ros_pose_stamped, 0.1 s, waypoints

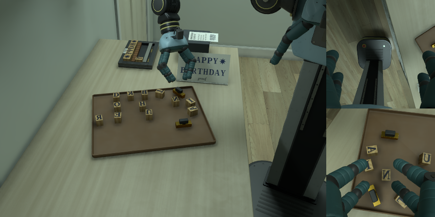R 244 -428 101, 43 44 -79, 72 -70 0, 34, tips 19 -25 131, 19 25 131, -19 24 131, -19 -25 131. L 404 -80 326, 0 0 -100, 0 -100 0, 112, tips 19 66 131, 19 -66 131, -19 -66 131, -19 66 131. Base. Camera 1010 -82 629, -70 -37 -61, -47 88 1
right_pose: {position: {x: 0.2441, y: -0.4284, z: 0.1011}, orientation: {x: -0.873, y: -0.368, z: -0.297, w: 0.125}}
right_gripper: {position: 0.0344}
right_thumb: {thumb_x: 0.0187, thumb_y: -0.0254, thumb_z: 0.1313}
right_index: {index_x: 0.0186, index_y: 0.0252, index_z: 0.1313}
right_middle: {middle_x: -0.0186, middle_y: 0.0243, middle_z: 0.1305}
right_ring: {ring_x: -0.0186, ring_y: -0.0249, ring_z: 0.1310}
left_pose: {position: {x: 0.4042, y: -0.0796, z: 0.3263}, orientation: {x: -1.000, y: 0.000, z: 0.001, w: 0.001}}
left_gripper: {position: 0.1117}
left_thumb: {thumb_x: 0.0186, thumb_y: 0.0661, thumb_z: 0.1310}
left_index: {index_x: 0.0186, index_y: -0.0661, index_z: 0.1310}
left_middle: {middle_x: -0.0186, middle_y: -0.0661, middle_z: 0.1310}
left_ring: {ring_x: -0.0186, ring_y: 0.0661, ring_z: 0.1310}
base: {forward: 0.0000, left: 0.0000, turn_left: 0.000}

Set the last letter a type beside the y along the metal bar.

right_pose: {position: {x: 0.2900, y: -0.3503, z: 0.0665}, orientation: {x: -0.841, y: -0.433, z: -0.290, w: 0.147}}
right_gripper: {position: 0.0345}
right_thumb: {thumb_x: 0.0187, thumb_y: -0.0255, thumb_z: 0.1312}
right_index: {index_x: 0.0186, index_y: 0.0253, index_z: 0.1313}
right_middle: {middle_x: -0.0186, middle_y: 0.0246, middle_z: 0.1306}
right_ring: {ring_x: -0.0186, ring_y: -0.0244, ring_z: 0.1303}
left_pose: {position: {x: 0.4038, y: -0.0798, z: 0.3263}, orientation: {x: -1.000, y: 0.000, z: 0.000, w: 0.000}}
base: {forward: 0.0000, left: -0.0007, turn_left: 0.001}
